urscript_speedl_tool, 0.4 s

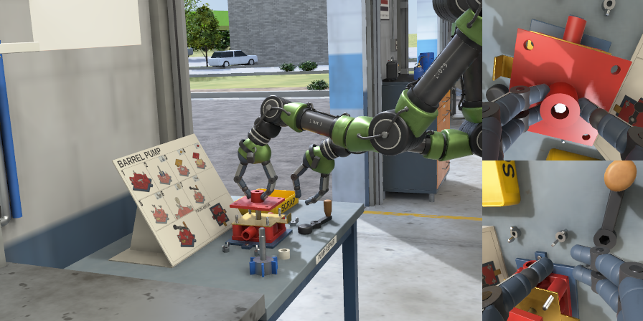R 156 454 1759, -37 91 17, 83 41 -38, 18, tips 0 -18 145, 12 17 147, -12 17 147. L 19 419 1679, 0 100 0, -97 0 25, 25, tips 0 21 144, 12 -21 146, -12 -22 146. Camera 546, -1 19 98, 100 6 0

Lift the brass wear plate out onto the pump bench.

speedl(in_tool([-0.163, -0.010, -0.023, 0.00, 0.00, 0.00]), a=5) # right
rq_move(219) # right
set_thumb([0.000, 0.000, 0.000]) # right
set_index([0.000, 0.000, 0.000]) # right
set_middle([0.000, 0.000, 0.000]) # right
speedl(in_tool([0.118, 0.024, -0.073, 0.00, 0.00, -0.16]), a=5) # left
rq_move(234) # left
set_thumb([0.000, 0.000, 0.000]) # left
set_index([0.000, 0.000, 0.000]) # left
set_middle([0.000, 0.000, 0.000]) # left
